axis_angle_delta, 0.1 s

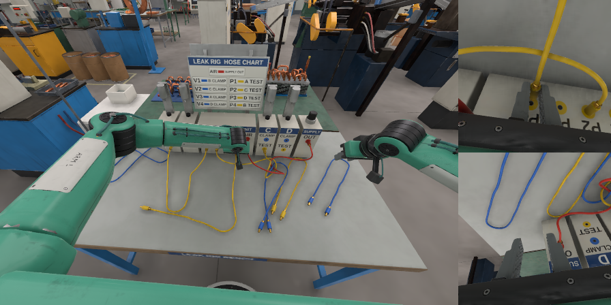R 579 -382 1014, 51 0 -86, 0 100 0, 35. L 710 9 876, 49 0 -87, 0 100 0, 14. Base. Camera 137 4 1460, 70 5 -71, 7 -100 0

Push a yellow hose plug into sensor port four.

right position: 0.0 0.0 0.0; rotation: -1.00 0.07 -0.01 0.1
left position: 0.3 0.0 0.2; rotation: 0.04 1.00 0.00 0.6; gripper: 0.0
base: 0.0 0.0 0.0
